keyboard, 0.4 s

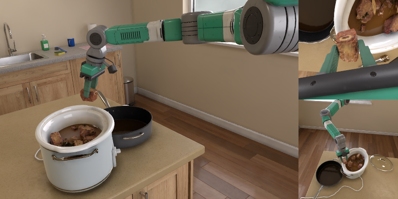R -248 371 1033, -29 95 9, -31 0 -95, 40. Base. Camera 640, -2 37 93, 100 4 0

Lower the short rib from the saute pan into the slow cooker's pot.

> a49 f14 s42 q17 x5
